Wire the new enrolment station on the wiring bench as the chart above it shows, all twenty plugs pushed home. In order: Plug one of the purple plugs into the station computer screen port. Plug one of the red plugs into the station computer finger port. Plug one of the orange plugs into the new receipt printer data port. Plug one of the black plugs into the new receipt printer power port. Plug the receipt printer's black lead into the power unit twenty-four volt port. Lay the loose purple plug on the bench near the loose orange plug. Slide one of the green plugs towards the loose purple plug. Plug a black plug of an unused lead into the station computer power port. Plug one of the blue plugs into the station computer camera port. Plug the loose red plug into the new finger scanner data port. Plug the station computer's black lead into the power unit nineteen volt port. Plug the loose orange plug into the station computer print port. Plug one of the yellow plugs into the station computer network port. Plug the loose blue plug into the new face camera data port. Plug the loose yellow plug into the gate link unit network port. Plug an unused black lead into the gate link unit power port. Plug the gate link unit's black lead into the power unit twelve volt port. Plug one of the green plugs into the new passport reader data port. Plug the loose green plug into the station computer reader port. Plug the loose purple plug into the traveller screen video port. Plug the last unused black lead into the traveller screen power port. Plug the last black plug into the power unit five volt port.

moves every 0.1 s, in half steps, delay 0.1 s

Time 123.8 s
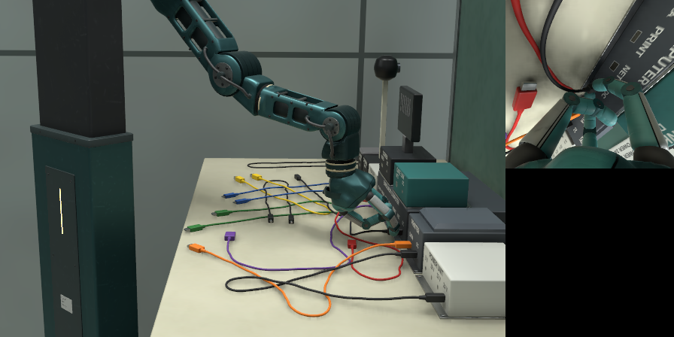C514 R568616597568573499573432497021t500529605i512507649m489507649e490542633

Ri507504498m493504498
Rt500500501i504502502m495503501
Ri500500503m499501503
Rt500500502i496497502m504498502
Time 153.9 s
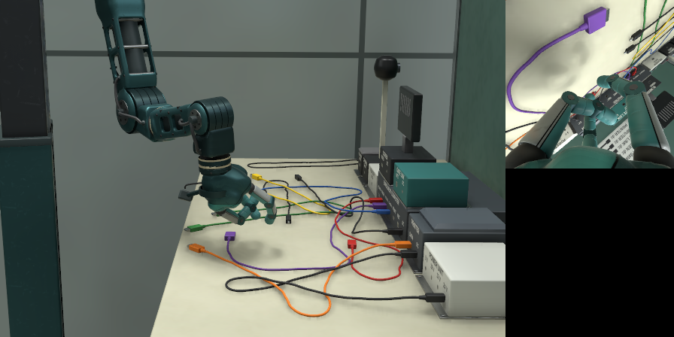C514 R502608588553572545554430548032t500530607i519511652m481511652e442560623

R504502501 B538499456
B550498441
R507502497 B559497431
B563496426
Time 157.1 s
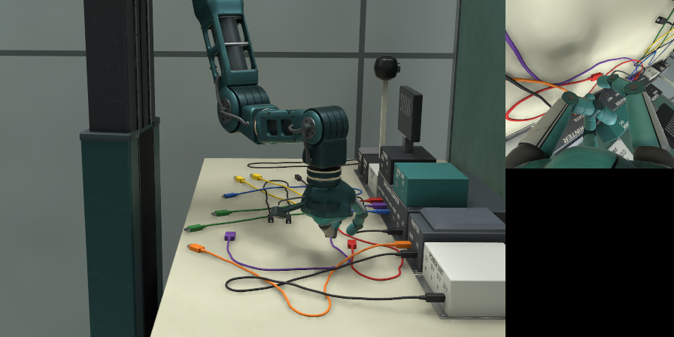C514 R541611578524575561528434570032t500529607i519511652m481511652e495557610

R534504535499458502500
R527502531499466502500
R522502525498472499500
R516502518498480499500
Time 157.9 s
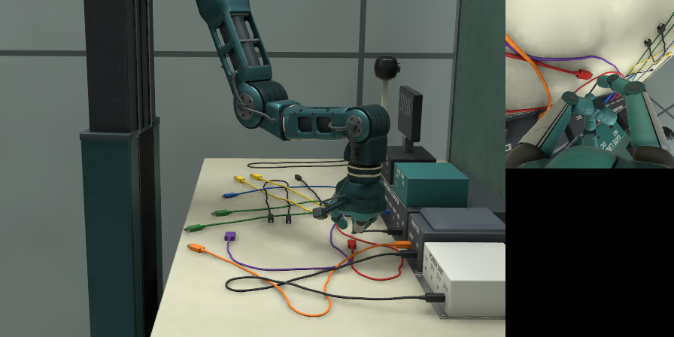C514 R549612588500576564501436576032t500529607i519511652m481511652e503555611

R498502499
R497512501500506500500
R494526501500512500500
R494534501500514500500
R497532498498510499500
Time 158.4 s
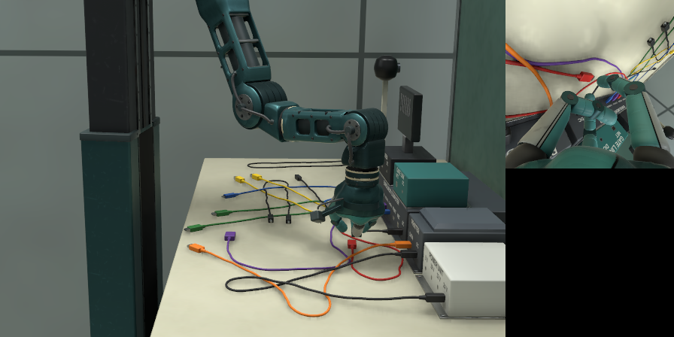C514 R548614588503576565504435576032t500530607i519511652m481511652e502555612

R498528499498506499500
R500520500
R500512500
hold
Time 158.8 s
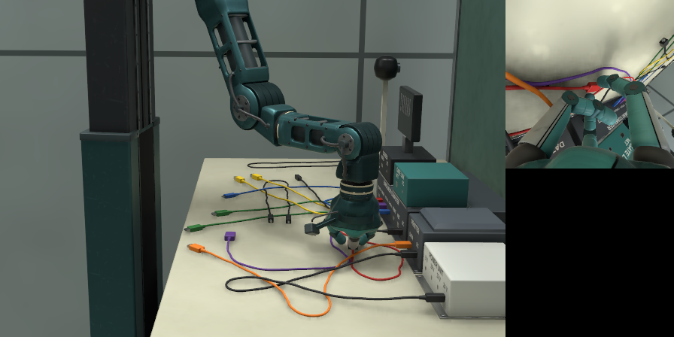C514 R548620587506576564508436576032t500530607i519511652m481511652e501556612

R500500500
hold
Ri492495500m498501500
Ri485491492m501499500
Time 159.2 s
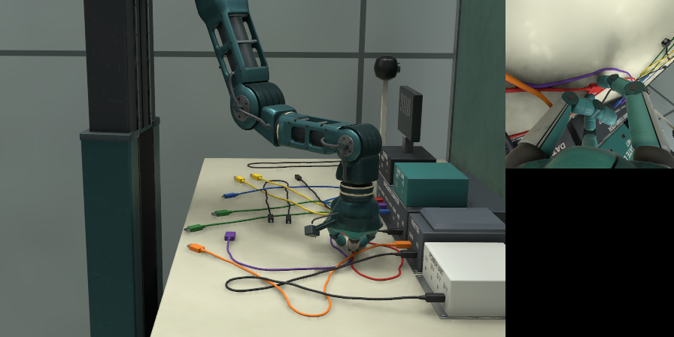C514 R548621587507577564508436576032t500529607i519511652m481511652e501556612

Ri499499499m513493495
Ri491495499m515491492
Ri486492491m515491492
Ri485491490m515491491
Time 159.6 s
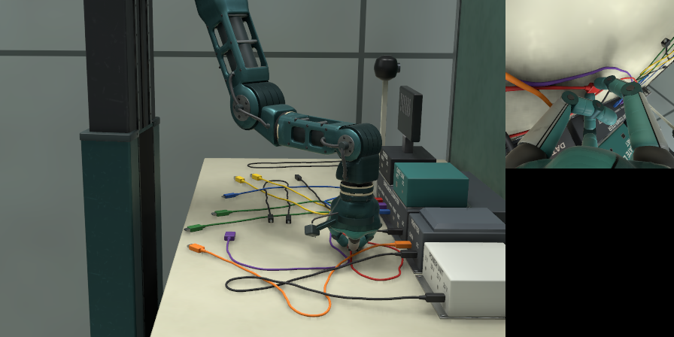C514 R548620587507577564507436576026t500530607i515509652m486508651e502556612

hold
Ri487492492m516491491
hold
hold
R499482504
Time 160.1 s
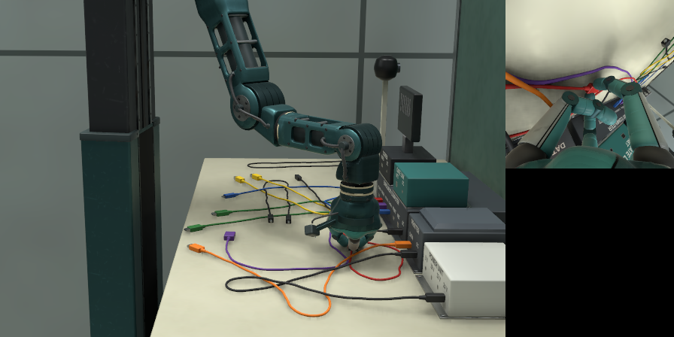C514 R548620587507577564508436576025t500530607i513508650m485508651e501556612

R498464511500498500500
R496452538500494500500
R492450569500490500500
R493452599500492500500
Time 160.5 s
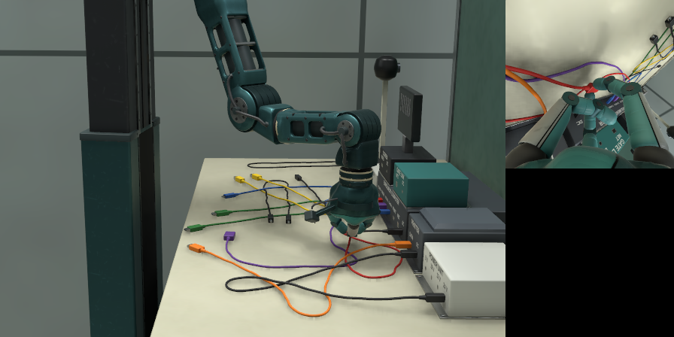C514 R547613592505577564506436577024t500529607i513508650m486508651e500557615

R495456618503494499500
R501462626503498499500
R507468628
R508478605503502499500
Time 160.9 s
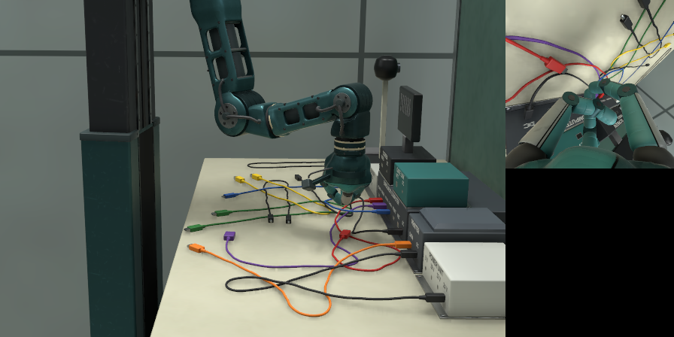C514 R547605616503577563503437577012t500529607i506504647m494503646e493562628

R505490557t500500497
R503498517503502499500t500499497
hold
hold
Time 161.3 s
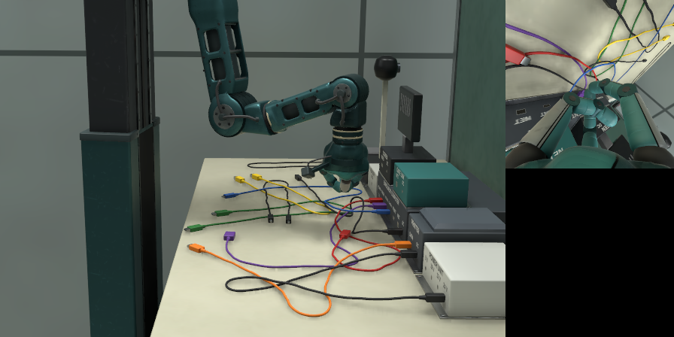C514 R548603626504577564504436577012t500529604i506504647m494503646e489563633

R500500500500500500500i498499502m502499501
Rt500500501i514508506m486508506
Ri513507505
Rt500501502
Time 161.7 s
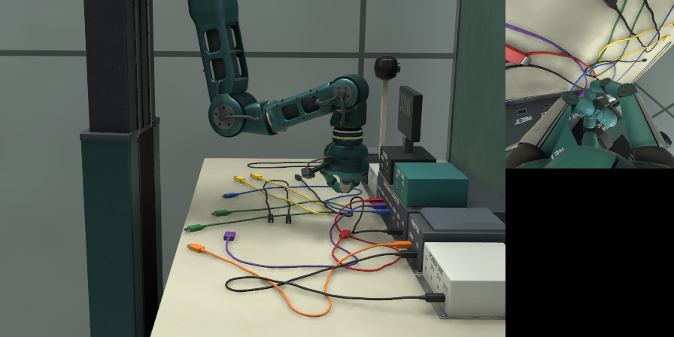C514 R548603626504577564504436577020t500529604i511506651m489506650e489563633

Rt500501502i506503501
hold
Rt500500498
Rt500499497
hold
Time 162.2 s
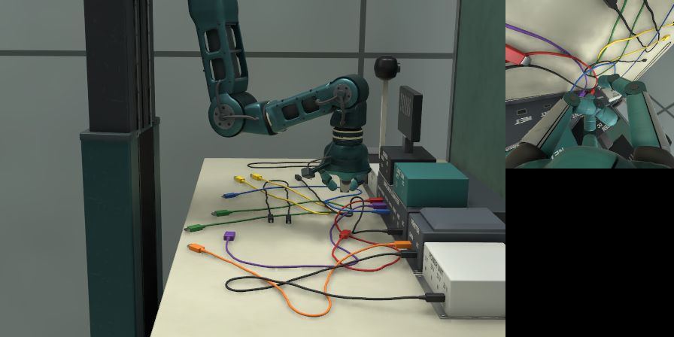C514 R548603626504577564504436577034t500529605i520512652m481511652e489563633

hold
hold
R499504487500504500500t500500501
R498510472500508500500t500501502
R495518453500514500500
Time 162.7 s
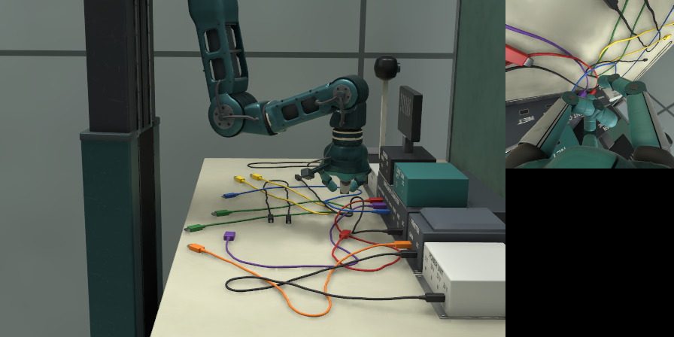C514 R548603625506577564505436577033t500529604i520512653m480511652e489563633

R497522440500518500500t500501502
R495524433499520502500
R495524433499520502500t500500501
R494524441500520500500
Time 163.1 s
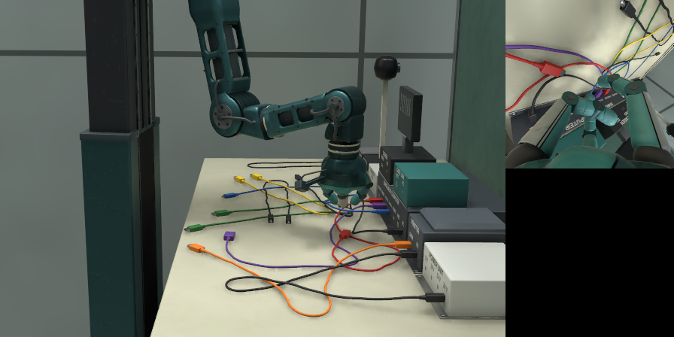C514 R547608613513577563515436575034t500530606i520512652m480511652e490563630

R498520450500516500500
R497514462499512502500
R499510473499508502500
R500506486
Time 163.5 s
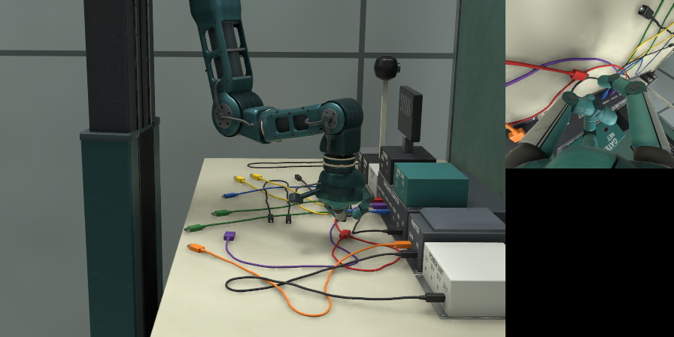C514 R546611603519576562523435573034t500530607i520512652m480511652e491562626

hold
hold
hold
R494510498504506498500
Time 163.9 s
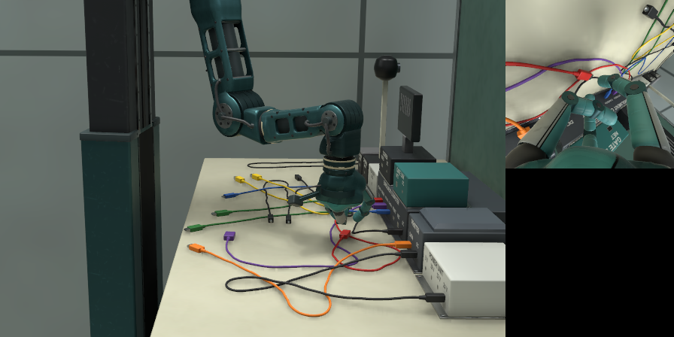C514 R547612602520576561524436573034t500530606i520512652m480511652e492562625

R490522493507510497500
R488532492508510498500
R493532493507508497500
R498526496
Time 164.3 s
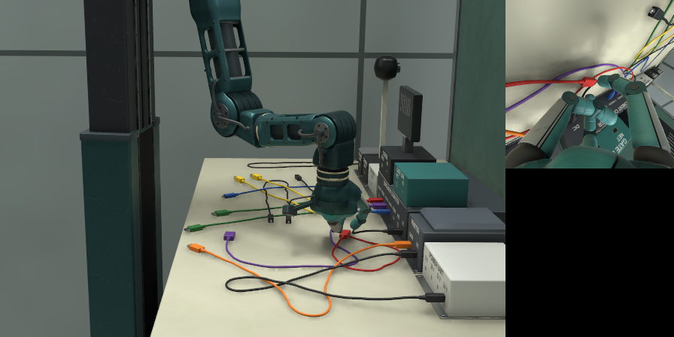C514 R545617601524573564527432568034t500530607i520512652m480511652e491562624

R498518499
R500510500
hold
hold
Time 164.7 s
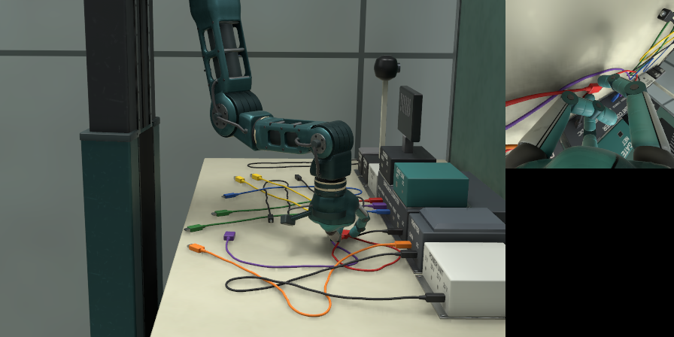C514 R545620600526572564527431567034t500530606i520512653m480511652e490562624

hold
Ri492496501m507496501
Ri485491493m515491493
Ri485491492m515491492
Ri485491491m515491491
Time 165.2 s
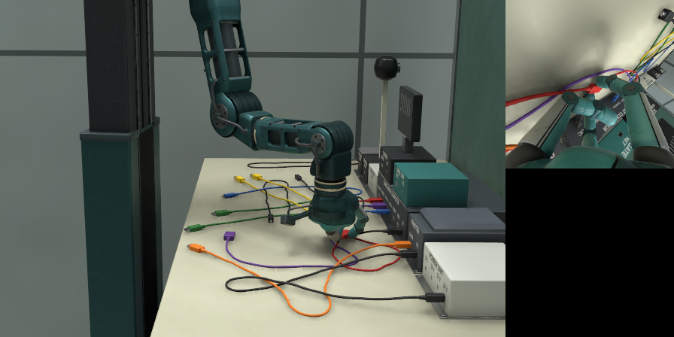C514 R545620600526573564527431567027t500530606i515509653m485509652e490562624

Ri485491491m515491491
hold
hold
hold
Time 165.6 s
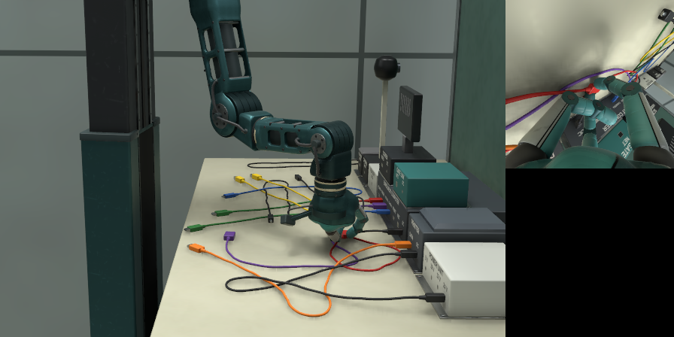C514 R545620600526573564527431567025t500530607i514508651m486508651e490562624

hold
R501482503
R499462509500498500500
R499448533500488500500
R499444562500478500500
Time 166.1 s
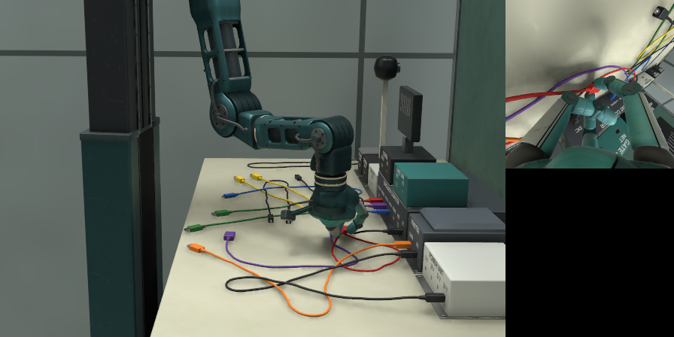C514 R545616601526573564527431567025t500530606i514508651m486508651e490562625

R502448593500480500500
R504454612501486498500
R509464622
R515470624
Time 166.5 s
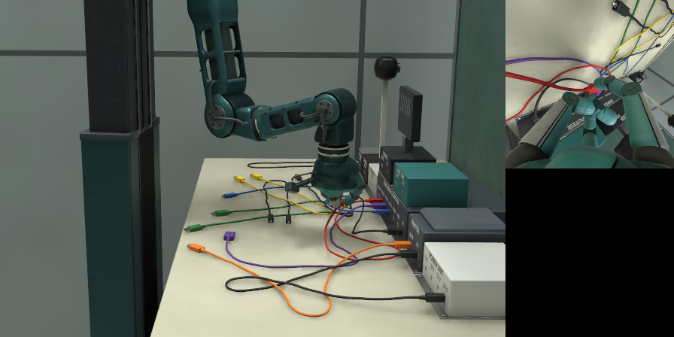C514 R545606618518573566518432571025t500530607i514508651m486508651e486564632

R518480626
R518488626503502499500
R515496627503510499500
R512500624503518499500
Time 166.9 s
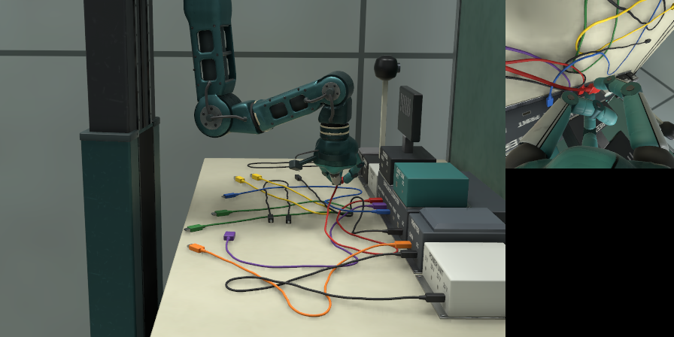C514 R548601643517573566518432571025t500530606i514508651m486508651e481564638

R508502617501526498500
R504500607501530498500
R503500599503532499500
R503500592503534499500
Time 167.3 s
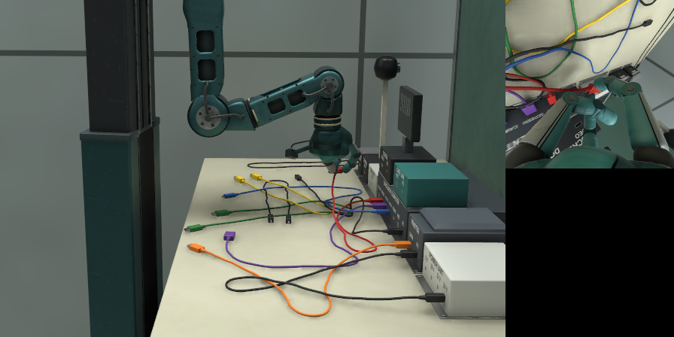C514 R550601667528574562528432568025t500530607i514508651m486508651e475565640

R505502588503534499500
R506502587501536498500
R508502588501536498500
R506500591503536499500
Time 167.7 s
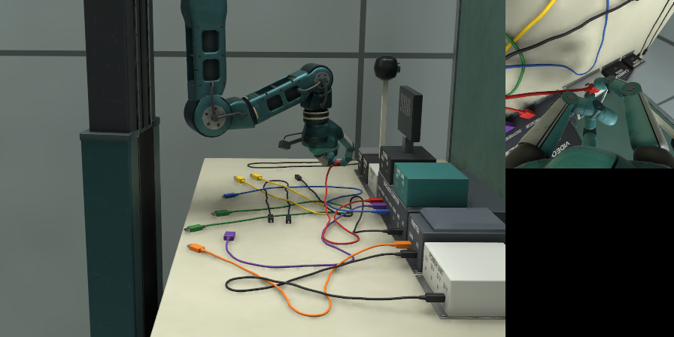C514 R551601685543573553543432559025t500530606i514508651m486508651e475565640

R505500595502536501500
R509498600502538501500
R513498606500542500500
R515498609500544500500
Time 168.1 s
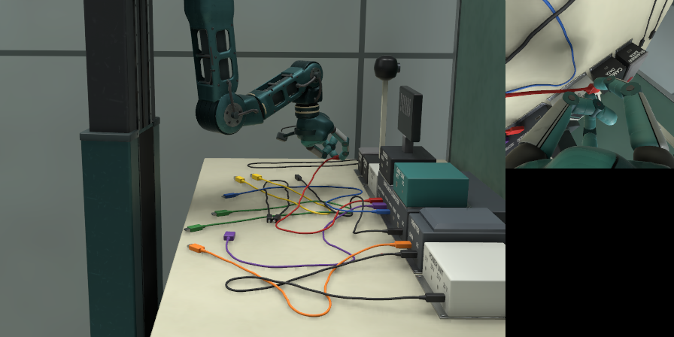C514 R552601704555573540557432546025t500530607i514508651m486508651e483564646

R517498613500548500500
R520496616502550501500
R519496607502548501500
R518494594502544501500
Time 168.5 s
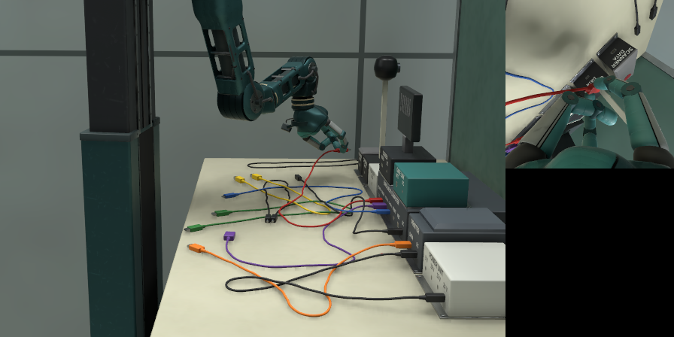C514 R556601726566573519568431525025t500530606i514508651m486508651e494559666

R515496571500534500500
R511496551500526500500
R506498533502518501500
R506498523502512501500
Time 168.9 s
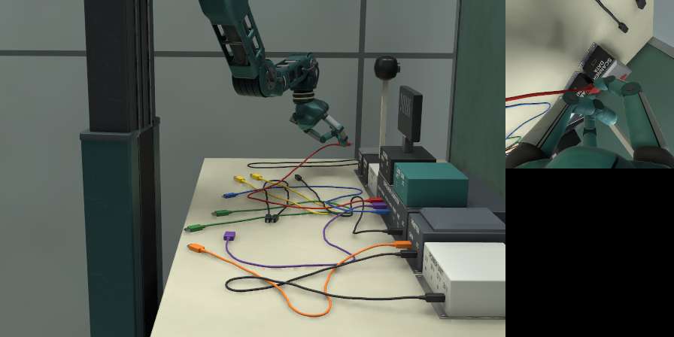C514 R559601742569572501572431506025t500530607i514508651m486508651e500548684

R504500512
hold
hold
hold
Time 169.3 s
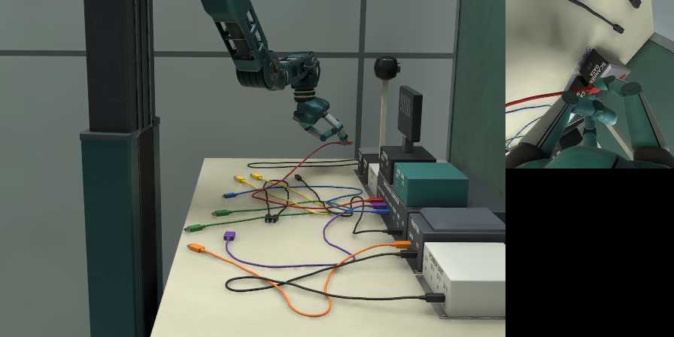C514 R560600745569573498573431502025t500530606i514508651m486508651e502544688

hold
R498508499e498510499
R500520500e500522500
R500528500e500528500
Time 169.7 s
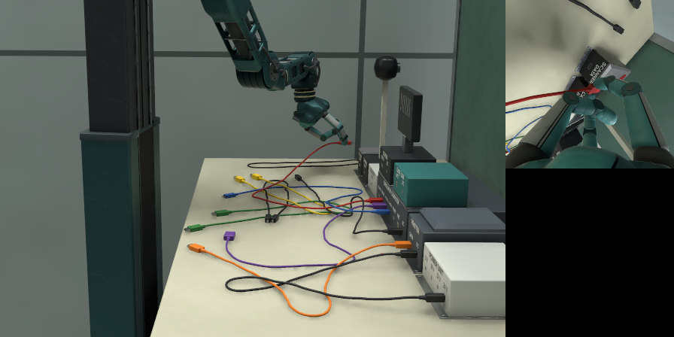C514 R560601745569573498573431502025t500530607i514508651m486508651e502545688

R500520500e500522500
hold
R500500500
hold
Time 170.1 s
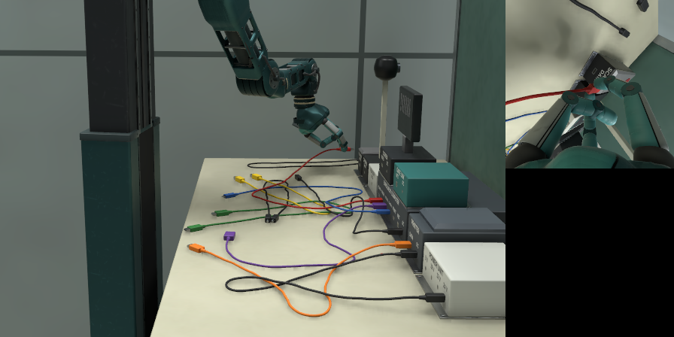C514 R560605745568573498573432502025t500530606i514508651m486508651e502549688

hold
hold
R502516501502500501500
R503532502505498503500
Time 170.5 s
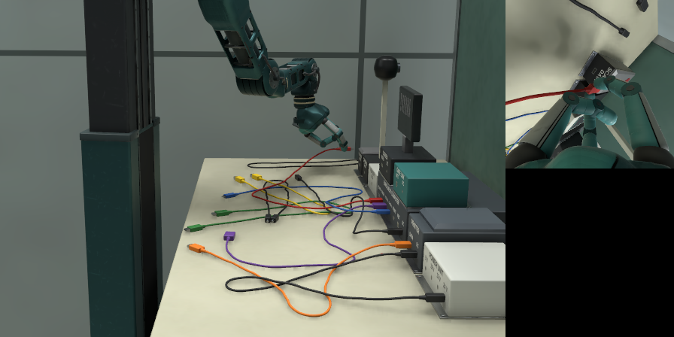C514 R560605745569573498573432502025t500530607i514508651m486508651e502549688

R503540502507496505500
R506540502506496502500
R512536501504498501500
R514526500
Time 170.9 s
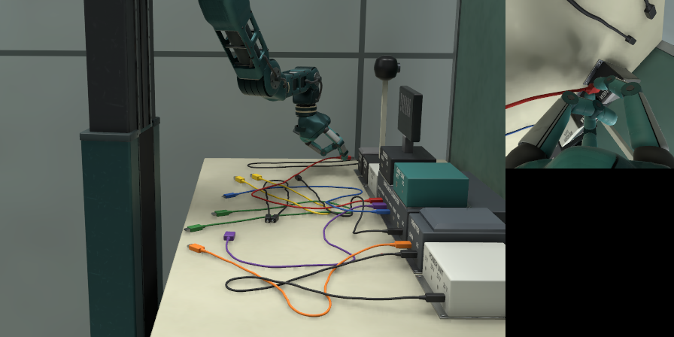C514 R561612746567574502574433501025t500530606i514508651m486508651e503549688

R514514500
R514506500
R516502501
R514500500
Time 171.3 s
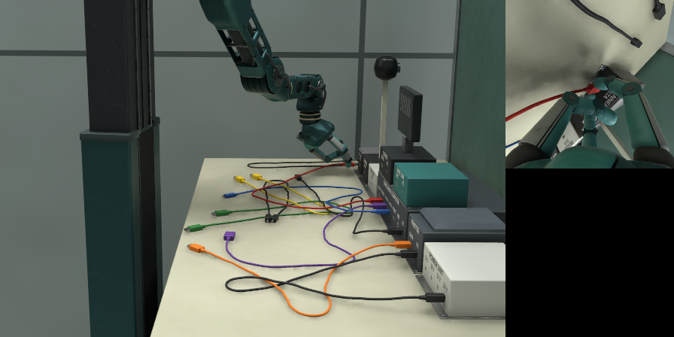C514 R564616746567574503574433501025t500530607i514508651m486508651e505548689

R514500500
R517500500
R519500501500500500500
R519500501
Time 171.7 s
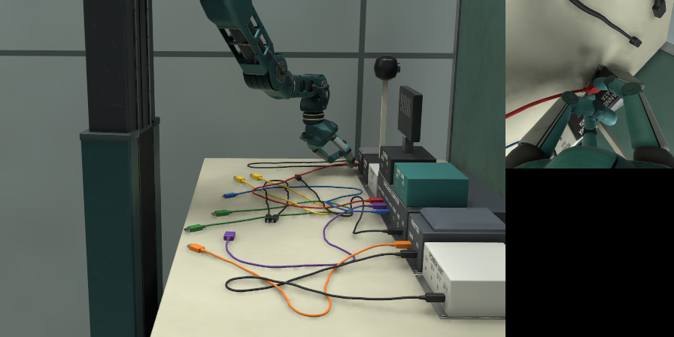C514 R566616746567574503574433501024t500530606i514508651m486508650e507546690

R520500499
R520500499
R520500499i487493493
R521500502
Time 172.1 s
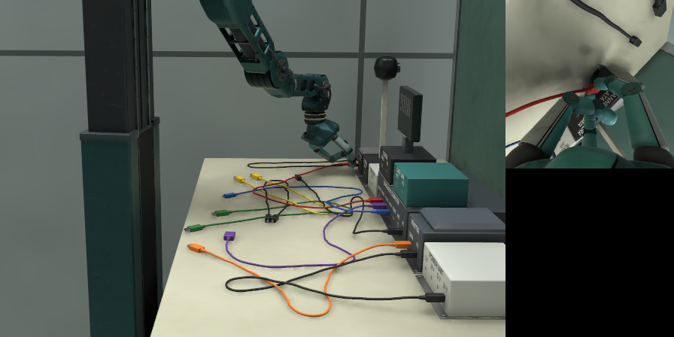C514 R567616746566575503575433501024t500530607i514508650m487508650e508545690

R522502500
hold
R513500499m510494495
R503498499
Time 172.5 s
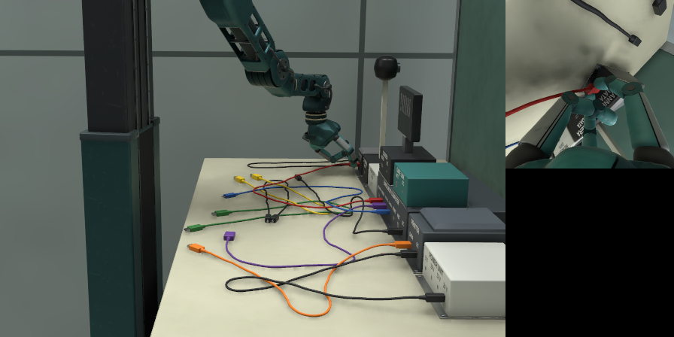C514 R568616746567574503574433501024t500530607i514508650m487508650e509544691

R503498499
hold
hold
Ri508505500m493504499
Ri507504499
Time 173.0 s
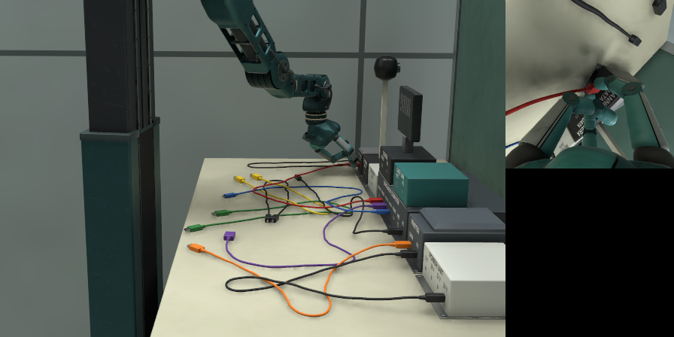C514 R567616746567574503574433501025t500530606i514508650m486508650e508545690

hold
Ri505503500m493504500
Ri500500502m498501502
Ri498499502m501499502
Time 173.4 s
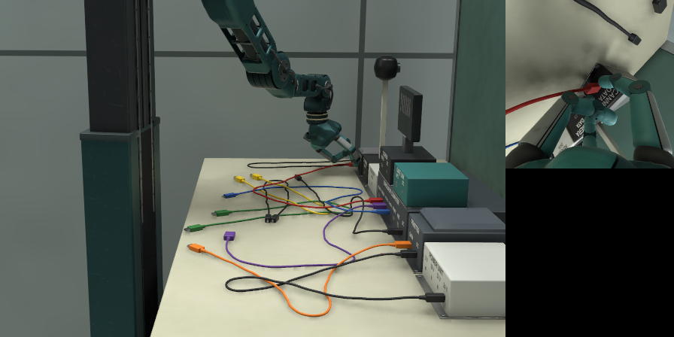C514 R568616746567574503574433501036t500530606i522513650m479512649e508545690

Ri497498502m503498502
Rm503498501
Rm502499501
hold
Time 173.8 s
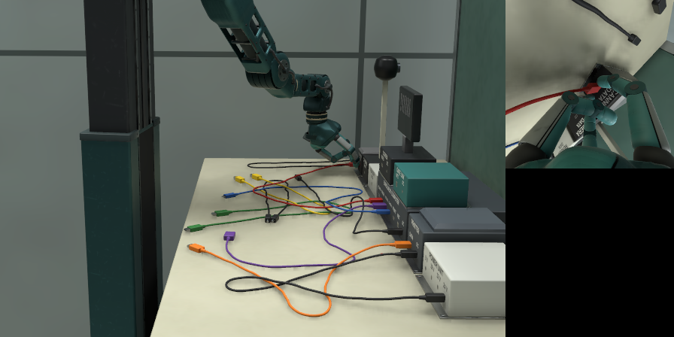C514 R568616746567574503574433501033t500530607i519511652m481511652e508545690

hold
R496486499
R491474499500498500500
R482468495500490500500
R475470488500478500500
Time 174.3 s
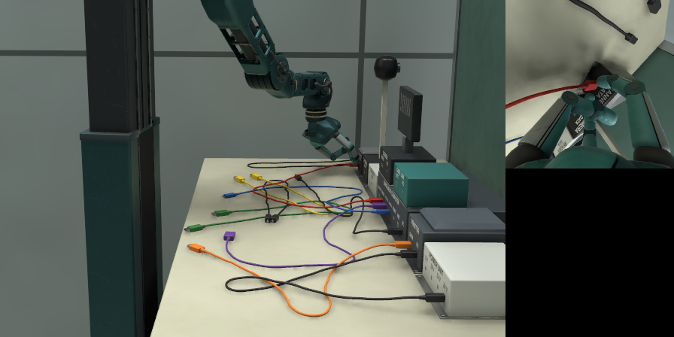C514 R567613746567574503574433501032t500530606i519511652m481511652e507546689

R465482476499462502500
R461496469497446501500
R457504464497438501500
R457504464498438499500
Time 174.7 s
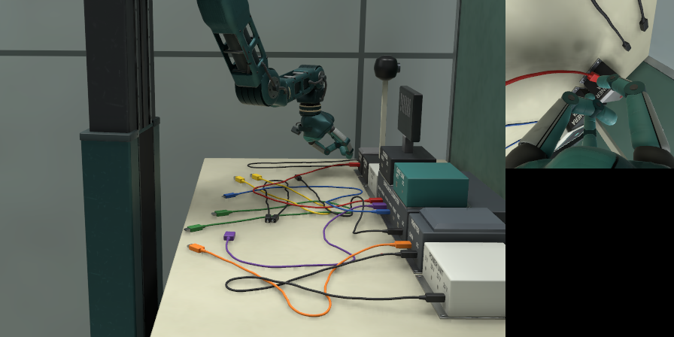C514 R560609742563575519572434520032t500530606i519511652m481511652e501555679

R459504465500438500500
R459504467499438502500
R459504467497438501500
R460504470498438499500
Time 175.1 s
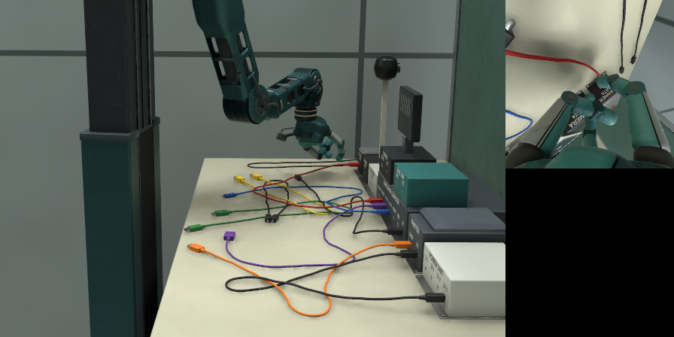C514 R551610736549575544557434549032t500530607i519511652m481511652e495563666

R461504469498436499500
R461504471497436501500
R463504472497438501500
R465504474498440499500
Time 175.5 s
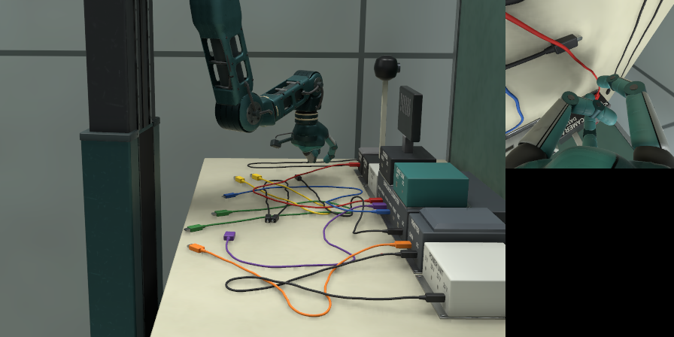C514 R543611730525576560529435570032t500530606i519511652m481511652e491566658

R466502475500444500500
R469502479498450499500
R474502485498458499500
R479502488498466499500
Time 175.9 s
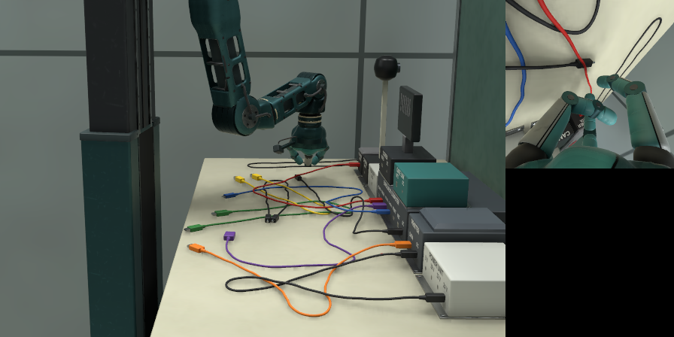C514 R535611725500576565500435576032t500530607i519511652m481511652e490567654

R485502490499474502500
R488502492500480500500
R493500495
R497500498500496500500
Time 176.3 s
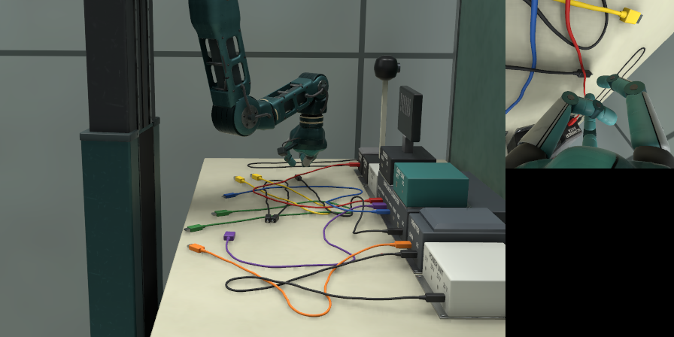C514 R531612723487576563484436575032t500530606i519511652m481511652e490567653

hold
hold
R508502517502500494500
R514504533503500485500
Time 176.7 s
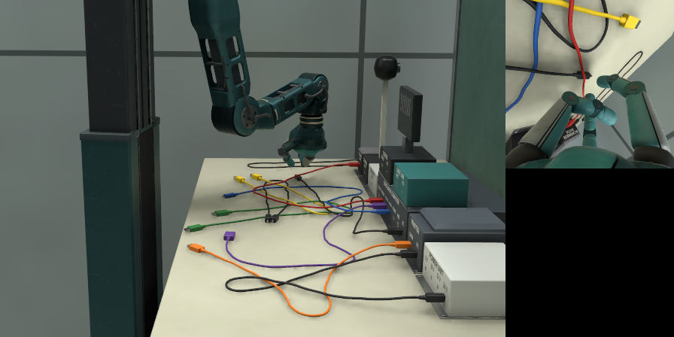C514 R531612722486576563483436575032t500530607i519511652m481511652e490567653

R517506546505500479500
R518508551504500476500
R520508552505500475500
R519510550506500477500
